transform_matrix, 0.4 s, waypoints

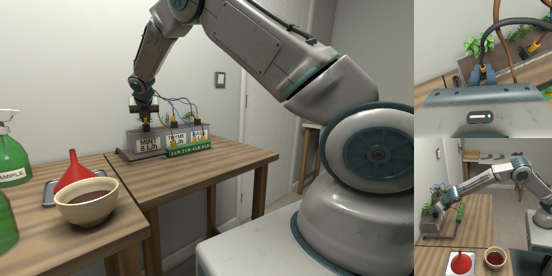R 787 167 1001, 72 -13 -69, -19 -98 0, 13. Base. Camera -54 315 1117, 85 -46 -24, -48 -88 0
matrix: 0.674 -0.185 0.715 0.787 -0.131 -0.983 -0.132 0.167 0.727 -0.005 -0.686 1.001; gripper: 0.013
base: 0.000 0.000 0.000

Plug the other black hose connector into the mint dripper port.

matrix: 0.705 -0.188 0.684 0.788 -0.134 -0.982 -0.132 0.167 0.697 0.001 -0.717 0.973; gripper: 0.000
base: 0.001 0.000 0.000
